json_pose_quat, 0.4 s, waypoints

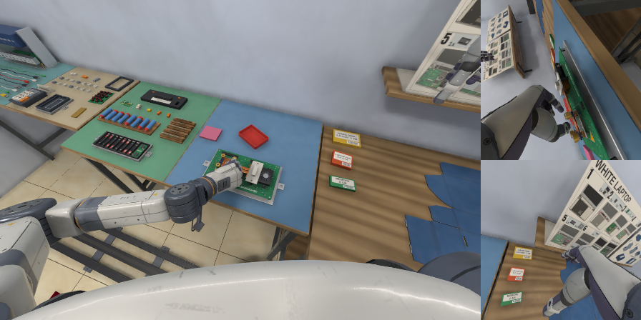R 410 -450 366, 0 0 -100, 62 -79 0, 96, tips 15 -12 123, 21 106 124, 4 106 125, -13 107 122, -28 104 102. L 451 1 66, 87 -3 -50, 4 100 0, 12, tips 15 -27 124, 15 -66 125, 7 -43 74, -10 -40 66, -21 -39 59. Base. Head -5 54. Camera 123 -7 561, 59 -5 -81, -9 -100 0
{"right": {"position": [0.410, -0.450, 0.366], "rotation": [0.001, -0.945, -0.327, -0.001], "gripper": 0.096, "thumb": [0.015, -0.012, 0.123], "index": [0.021, 0.106, 0.124], "middle": [0.004, 0.106, 0.125], "ring": [-0.013, 0.107, 0.122], "little": [-0.028, 0.104, 0.102]}, "left": {"position": [0.451, 0.001, 0.066], "rotation": [0.501, 0.017, 0.865, -0.007], "gripper": 0.012, "thumb": [0.015, -0.027, 0.124], "index": [0.015, -0.066, 0.125], "middle": [0.007, -0.043, 0.074], "ring": [-0.010, -0.040, 0.066], "little": [-0.021, -0.039, 0.059]}, "base": [0.000, 0.000, 0.000], "head": [-0.089, 0.941]}

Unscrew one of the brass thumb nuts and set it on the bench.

{"right": {"rotation": [0.001, -0.944, -0.329, 0.000]}, "left": {"position": [0.451, 0.001, 0.056], "middle": [0.006, -0.043, 0.075], "little": [-0.021, -0.039, 0.060]}, "head": [-0.085, 0.940]}
